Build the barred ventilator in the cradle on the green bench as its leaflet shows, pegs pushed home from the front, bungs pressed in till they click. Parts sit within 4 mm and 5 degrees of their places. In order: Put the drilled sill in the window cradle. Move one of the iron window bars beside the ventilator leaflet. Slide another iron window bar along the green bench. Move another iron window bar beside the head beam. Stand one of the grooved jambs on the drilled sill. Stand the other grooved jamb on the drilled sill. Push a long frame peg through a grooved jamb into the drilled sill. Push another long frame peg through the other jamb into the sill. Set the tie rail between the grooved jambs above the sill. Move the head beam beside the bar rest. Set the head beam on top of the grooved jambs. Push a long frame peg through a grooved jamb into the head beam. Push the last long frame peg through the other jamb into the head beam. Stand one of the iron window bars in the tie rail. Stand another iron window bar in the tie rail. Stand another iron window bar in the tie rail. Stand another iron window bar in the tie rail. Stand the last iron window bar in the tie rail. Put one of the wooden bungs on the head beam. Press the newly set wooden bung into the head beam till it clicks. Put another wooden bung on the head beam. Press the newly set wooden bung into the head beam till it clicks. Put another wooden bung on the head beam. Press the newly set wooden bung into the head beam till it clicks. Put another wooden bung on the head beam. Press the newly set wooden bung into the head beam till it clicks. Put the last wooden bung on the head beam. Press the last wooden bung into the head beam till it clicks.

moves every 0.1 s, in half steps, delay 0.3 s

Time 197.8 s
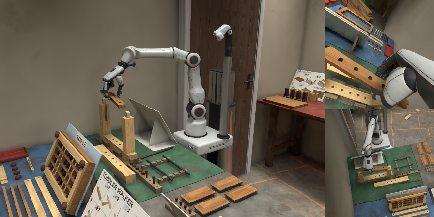C516 R420614718503600501410503457034t522540676i534594678m509594677r485560580l469560572e547560758

hold
hold
hold
hold
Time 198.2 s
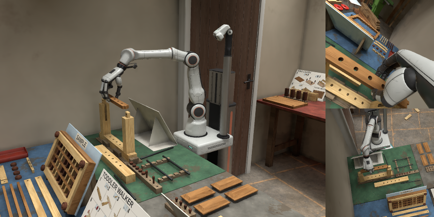C516 R418616718500600500416500446034t522540676i533594678m509594677r486561579l469560572e545560758

R500502500496500498500
R500506500493500493500
R498508502491500493500
R498508502493500493500
R502510500495500495500
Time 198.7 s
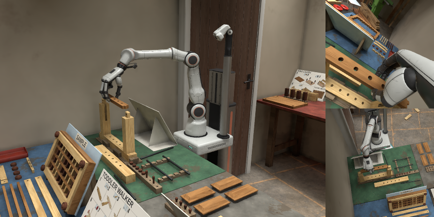C516 R418616718500600499416500446034t522540676i533594678m509594677r486561579l469560572e545560758

R502510500
R502508500498500500500
R502508500
R502508500
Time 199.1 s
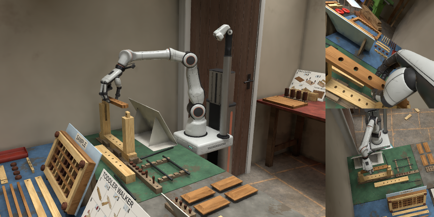C516 R418619718505600494416501446034t522540676i533594678m509594677r486561579l469560572e542560758

R502508500498500500500
R502508500
R502510502
R502508500
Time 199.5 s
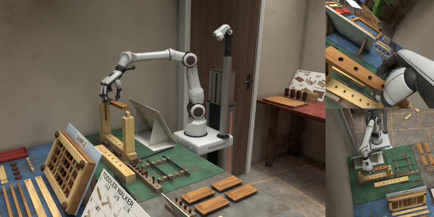C516 R418621718505600493416501446034t522540676i533594678m509594677r486561579l469560572e542560758

R502508500
R502508500
R502510500
R502510500
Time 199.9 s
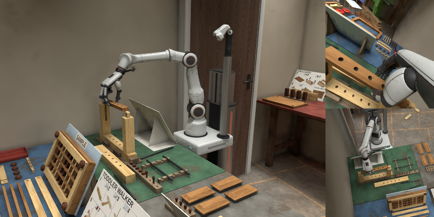C516 R418624717506600492416501446034t522540676i533594678m509594677r486561579l469560572e542560758

R504510500
R504508500
R502508500502500500500
R502508500
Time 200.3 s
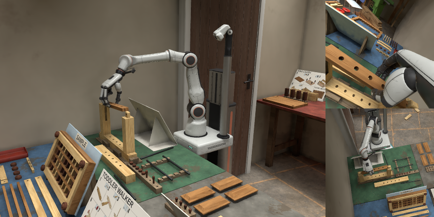C516 R418626717506600492416501446034t522540676i533594678m509595678r486561579l469560572e542560758

R502508500502500502500
R502506502502500502500
R500502504
R498504504502500500500
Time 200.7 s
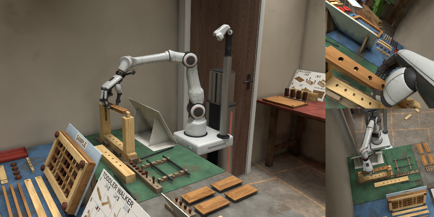C516 R419629717506600493416501446034t522540676i533594678m509595678r486561579l469560572e542560758

R500506502
R502508500502500502500
R502508500502500502500
R504508500502500502500
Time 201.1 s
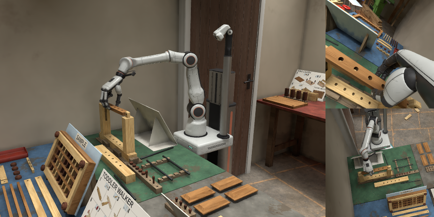C516 R418630718505600495416501446034t522540676i533594678m509594678r486561579l469560572e542560758

hold
R502498500
hold
hold
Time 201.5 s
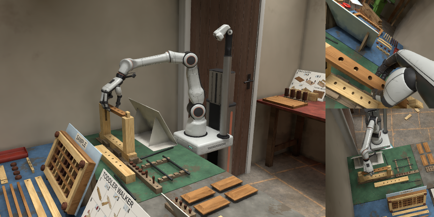C516 R418633718504600496416501445034t522540676i533594678m509594678r486561579l469560572e543560758

R502504500502500500500
R502512498504500502500
R502532498
R504552500
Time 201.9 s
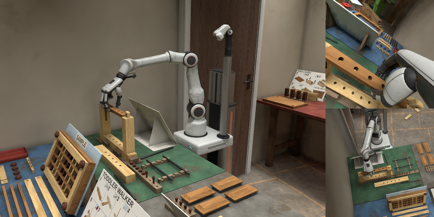C516 R418633718503600497416501445034t522540676i533594678m509594678r486561579l469560572e543560758

R502570500
R502574500
R502566500500500502500
R502556502t504539486
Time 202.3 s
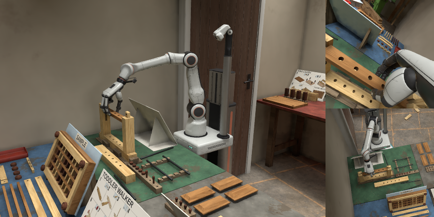C516 R418642718502600498416501445034t522540676i533594678m509594678r486561579l469560572e543560758

R502540500
R502528500500500500500
R502512500
hold
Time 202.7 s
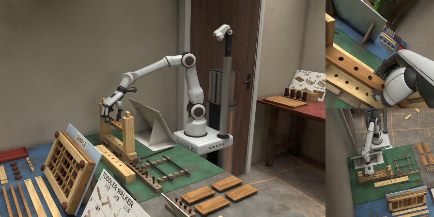C516 R419656718502600499416501445034t522540676i533594678m509594678r486561579l469560572e540561757

hold
Rt503530490i498483495m499486495
R502500500t501510498i499494499m500495499
Rt500499500i500501500m500501500
Rt500499500i500501500m500501500
Rt500499500i500502500m500502500
R502494502t500499500i500502500m500502500
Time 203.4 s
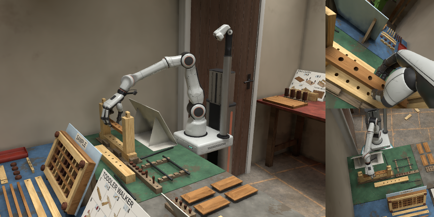C516 R418659718502600499416501445035t522539676i533595678m509595678r486561579l469560572e539561757

R502464502t500494500i500505500m500505500r500499502l500499502
R500432498t500489500i500510500m500510500l501496504
R496420479504500502500t500486500i500514500m500514500r500498508l501497507
R492430453508500501500t500489500m500511500r500498506l501499504
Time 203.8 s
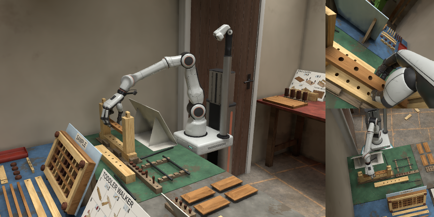C516 R419659718502600499416501445040t522537676i533597678m509597678r486561579l469560572e539561757

R485468424512498501500l501499507
R481508405514498504500r500500503l501499506
R485528395515498506500r500500503
R487530394515498508500r500500503
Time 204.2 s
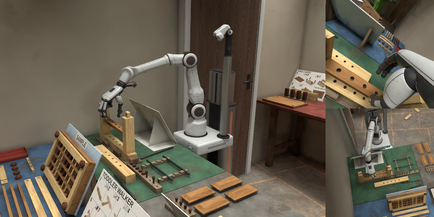C516 R417644713501600501416501445068t521522677i533612678m509612678r486558586l469556578e541561756

R493534392515498510500r500500503
R499538393515500510500r500500503
R507540396517500512500
R512544399517498512500r500499502
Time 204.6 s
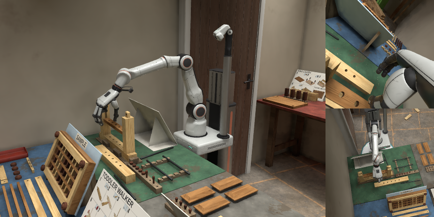C516 R413647692498599513417506445072t521520676i533613678m509613678r486558590l470555584e532563748

R516548399515498512500
R520552404514500514500
R531556413514500516500
R545562429514500518500
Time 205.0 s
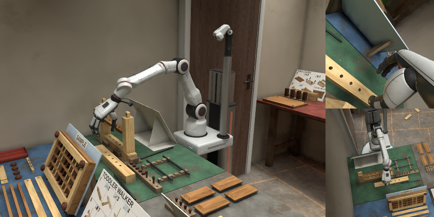C516 R413656669491596526416507446072t521520677i533613678m509613678r486557593l470555584e525569736

R557570465510500517500
R561572499506498513500
R542564517503496508500
R518552516
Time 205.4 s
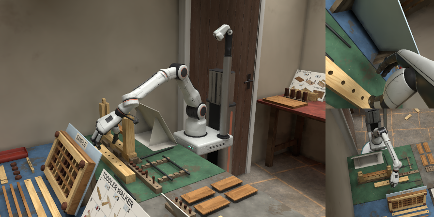C516 R419668651482591537415505447072t521520677i533613678m509614678r486557594l470555584e523575722

R505530511
R501510506
hold
hold
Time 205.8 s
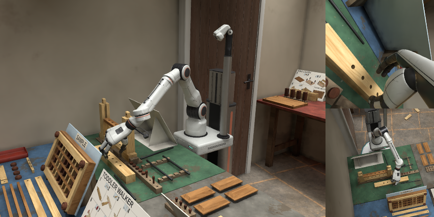C516 R428682652474588540416500446072t521520677i533613678m509614678r486557594l470555584e526575720

hold
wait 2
R500498504
hold
hold
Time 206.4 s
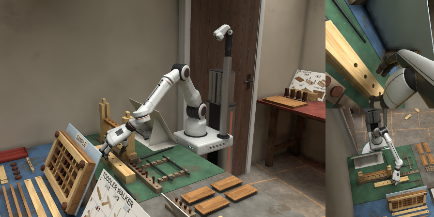C516 R428684653475588540416501446072t521520677i533613678m509614678r486557594l470555584e526575720

hold
R495524507
R492548513
R492554513
R495536509
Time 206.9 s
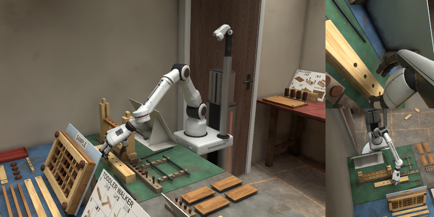C516 R428684653475588540416501446072t521520677i533613678m509614678r486557594l470555584e526575720

R497518506
hold
R502498502
hold
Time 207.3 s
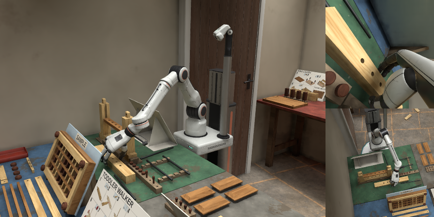C516 R426694655475588540416501446072t521520677i533613678m509614678r486557594l470555584e523578718

Rt500503500i500497500m500497500
Rt500505500i500495500m500495500
Rt500505500i500495500m500495500
Rt500504500i500494500m500495500
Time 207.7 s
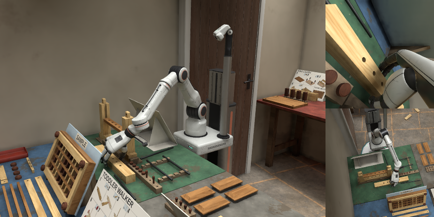C516 R426694655475588540416501446072t521520677i533613678m509614678r486557594l470555584e522578718

Rt500504500i500494500m500495500
Rt500504500i500494500m500495500
Rt500504500i500499500m500495500
Rt500504500m500499500
